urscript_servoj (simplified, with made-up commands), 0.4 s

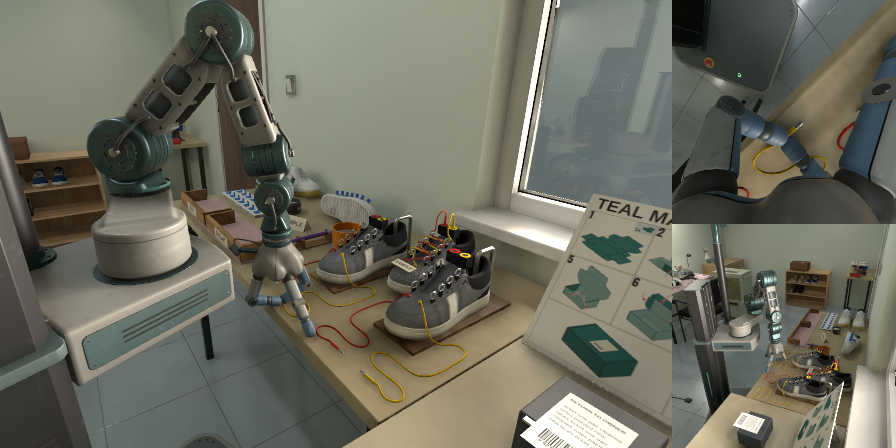R joints -60 116 37 135 0 8 -34, 290 -72 -13, 0 0 -100, 93 -37 0, 0, tips 0 -8 128, 131 0 131, 0 9 128, -132 0 130. Torso joints 587. Base. Camera -229 -583 456, 77 54 -35, 58 -82 0
servoj([-1.0500, 2.0261, 0.6436, 2.3579, -0.0037, 0.1416, -0.5915])
rq_move(255)
set_thumb([0.000, -0.008, 0.128])
set_index([0.131, 0.000, 0.131])
set_middle([0.000, 0.009, 0.128])
set_ring([-0.132, 0.000, 0.130])
set_torso([0.587])
set_base([0.000, 0.000, 0.0000])

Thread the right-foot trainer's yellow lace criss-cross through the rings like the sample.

servoj([-1.0490, 2.0245, 0.6295, 2.3647, -0.0010, 0.1500, -0.5909])
set_thumb([0.000, -0.006, 0.126])
set_index([0.123, 0.000, 0.139])
set_middle([0.000, 0.005, 0.125])
set_ring([-0.124, 0.000, 0.138])
set_base([0.000, 0.000, 0.0004])
